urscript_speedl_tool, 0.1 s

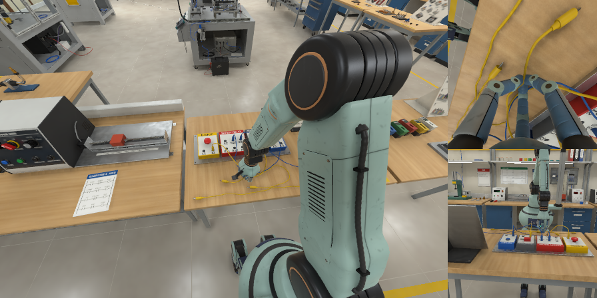R 112 680 322, 0 100 1, -19 -1 98, 0, tips 0 -4 147, 5 5 148, -6 5 148. Base. Camera 715, 0 81 58, 100 0 0

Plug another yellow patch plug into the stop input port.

speedl(in_tool([-0.056, -0.006, 0.040, 0.00, 0.00, 0.00]), a=5)
rq_move(233)
set_thumb([0.000, 0.000, 0.000])
set_index([0.000, 0.000, 0.000])
set_middle([0.000, 0.000, 0.000])
set_base([0.000, 0.000, 0.00])
